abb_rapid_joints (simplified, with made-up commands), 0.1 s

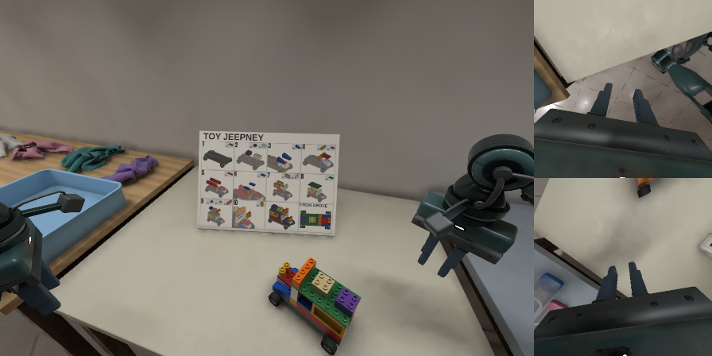R joints 91 81 -82 126 -85 97 -79, 342 -333 151, 0 0 -100, 82 58 0, 21. L joints 112 80 -105 127 97 -93 -8, 341 326 151, 0 -1 -100, -81 -58 0, 37. Torso joints 292. Base. Camera 119 -8 491, 84 -7 -53, -8 -100 0
T_ROB_R: MoveAbsJ [90.6,80.6,-81.7,126.0,-84.6,97.1,-79.5], v10, fine, tool0;
T_ROB_R: g_MoveTo 21.4;
T_ROB_L: MoveAbsJ [112.4,80.1,-105.3,126.8,97.3,-92.8,-7.9], v10, fine, tool0;
T_ROB_L: g_MoveTo 37.4;
Set_torso [291.8];
Set_base [0.0,0.0,0.0];

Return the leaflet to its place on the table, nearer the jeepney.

T_ROB_R: MoveAbsJ [90.6,80.6,-81.7,125.9,-84.6,97.1,-79.5], v200, fine, tool0;
Set_base [-2.9,17.4,-5.2];
